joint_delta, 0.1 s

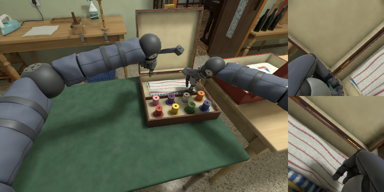R joints 83 43 -90 82 -118 54 -140, 676 -219 848, 1 0 -100, 99 15 1, 11, tips 15 28 124, 15 65 125, 7 43 74, -10 41 65, -22 40 59. L joints 88 12 -82 80 48 -83 70, 653 -11 952, 9 1 -100, -100 -4 -9, 0, tips 14 -39 125, 18 -50 125, 6 -44 74, -10 -40 66, -22 -39 59. Torso joints 605. Base. Head 2 45. Camera 131 3 1319, 71 2 -71, 3 -100 0

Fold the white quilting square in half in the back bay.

R503500501500502503499501t500500500i500500500m500500499r500500499l500500500 Lt501496499i500499500m500500500r500500500l500500500 B500500500
